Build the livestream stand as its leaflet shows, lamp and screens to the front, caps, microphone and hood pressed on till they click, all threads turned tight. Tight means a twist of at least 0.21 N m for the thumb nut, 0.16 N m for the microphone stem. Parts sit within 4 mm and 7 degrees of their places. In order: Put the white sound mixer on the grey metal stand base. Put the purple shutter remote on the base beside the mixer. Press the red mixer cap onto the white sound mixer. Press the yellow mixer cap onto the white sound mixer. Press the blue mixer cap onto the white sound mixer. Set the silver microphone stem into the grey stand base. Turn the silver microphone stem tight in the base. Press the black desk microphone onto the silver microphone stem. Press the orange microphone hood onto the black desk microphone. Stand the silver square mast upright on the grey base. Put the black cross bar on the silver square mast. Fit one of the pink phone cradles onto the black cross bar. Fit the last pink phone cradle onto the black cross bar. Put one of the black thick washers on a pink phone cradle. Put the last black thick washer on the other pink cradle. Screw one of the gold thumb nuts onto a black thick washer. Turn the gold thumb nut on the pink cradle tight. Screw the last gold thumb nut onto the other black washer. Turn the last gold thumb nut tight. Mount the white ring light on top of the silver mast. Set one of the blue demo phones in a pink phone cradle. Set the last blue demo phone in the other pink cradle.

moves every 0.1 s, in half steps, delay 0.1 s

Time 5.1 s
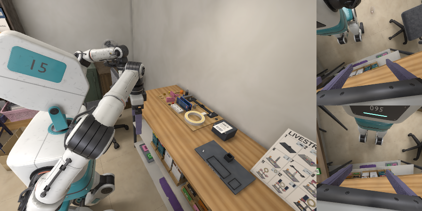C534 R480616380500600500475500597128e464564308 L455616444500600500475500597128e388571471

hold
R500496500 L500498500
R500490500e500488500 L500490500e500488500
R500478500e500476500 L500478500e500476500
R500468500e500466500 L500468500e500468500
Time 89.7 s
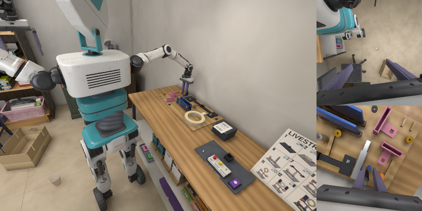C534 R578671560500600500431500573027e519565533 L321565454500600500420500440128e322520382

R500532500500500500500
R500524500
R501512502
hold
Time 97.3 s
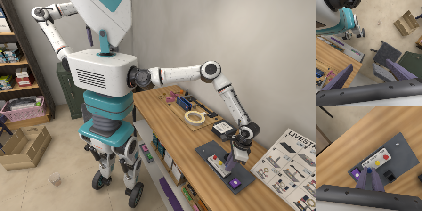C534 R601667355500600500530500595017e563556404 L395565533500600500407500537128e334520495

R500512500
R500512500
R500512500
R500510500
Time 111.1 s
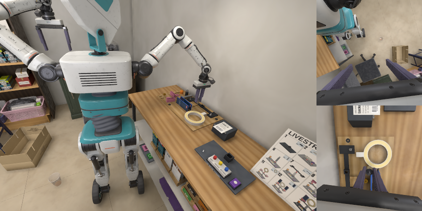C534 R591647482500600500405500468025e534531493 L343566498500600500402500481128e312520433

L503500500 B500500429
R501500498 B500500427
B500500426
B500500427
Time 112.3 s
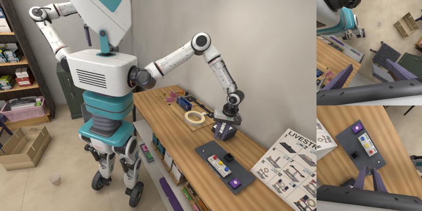C534 R595647388500600500403500523025e552531427 L393565533500600500407500535128e333520493

hold
hold
hold
hold
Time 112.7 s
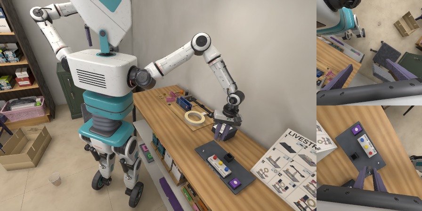C534 R595647388500600500403500523025e552531427 L393565533500600500407500536128e333520494

R487510501500502500500
R473524501500504500500
R458540504500506500500
R447552505500506500500
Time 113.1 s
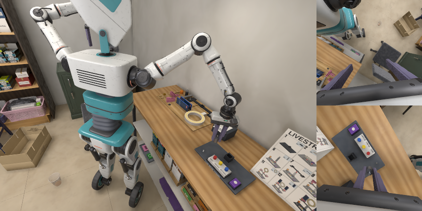C534 R591650388500600500403500526025e552531426 L393565533500600500407500536128e333520494

R452560504500506500500
R464562503502504500500
R481550501
R494534500500502500500
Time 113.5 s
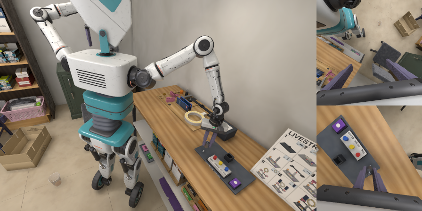C534 R581664389500600500404500529025e554533421 L393565533500600500407500536128e333520494

R500516500
R500504500
hold
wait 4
R500506500
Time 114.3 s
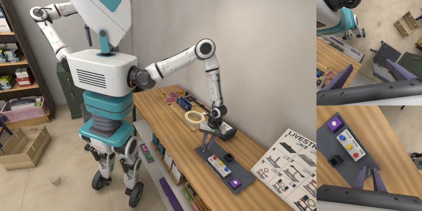C534 R581667389500600500405500530025e556535419 L393565533500600500407500536128e333520494

R500512502
R500516502
R500516500
R500514500
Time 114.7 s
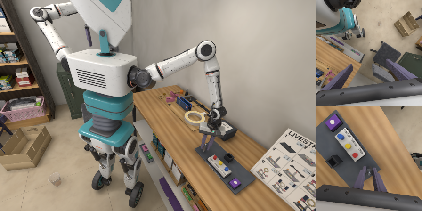C534 R581670389500600500405500530025e557537418 L393565533500600500407500536128e333520494

R500512500
R500510500
R500510500
R500508500
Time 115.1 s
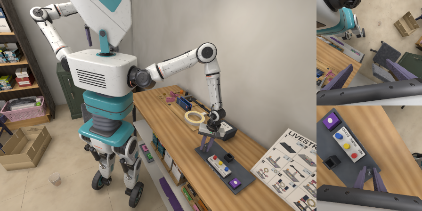C534 R581672389500600500405500530025e558539417 L393565533500600500407500536128e333520494

R502506500
hold
R502504500
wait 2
R502504500500514498500
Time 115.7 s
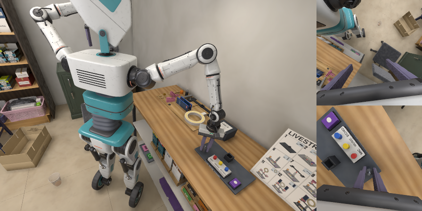C534 R581673389500600500405500530025e558540416 L393566533500600500407500536128e333520494

R502504500500536498500
R502504500500566500500
R502504500500594500500
R502504500500606500500
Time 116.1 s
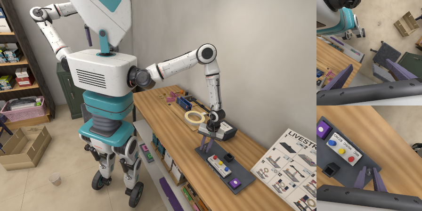C534 R581673389500600500416500555025e559541419 L393566533500600500407500536128e333520494

R502504500500608500500
R502504500500608500500
R502504500500608500500
R502504499498610500500e503514519
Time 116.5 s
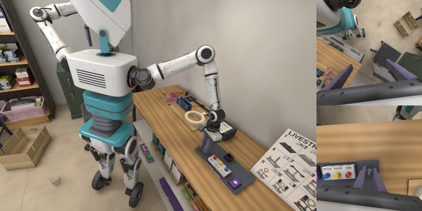C534 R581673389500600500482500598025e560544426 L393566533500600500407500536128e333520494

R502504499498610500500e501506504
R502504499500608500500e500500500
R502504499500608500500e502502500
R502504499500610500500e502504499
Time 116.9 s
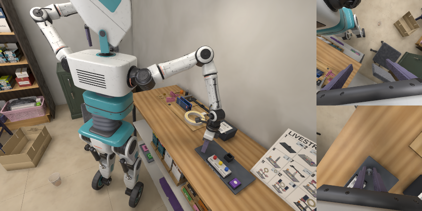C534 R581673389500600500561500580025e560545429 L393566533500600500407500536128e333520494

R502504499500610500500e500502498
R502504499500608500500e500502498
R500504498500608500500e501500496
R500504498500608500500e501502496
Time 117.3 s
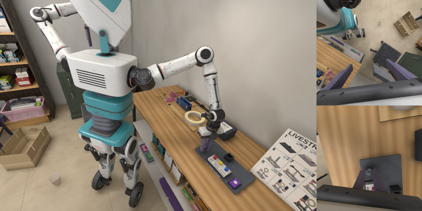C534 R581673389500600500600500509025e560545429 L393566533500600500407500536128e333520494

R500504498500608500500e500502498
R500504498500610500500e501502496
R500504498500610500500e502504500
R500504498500608500500e502504499
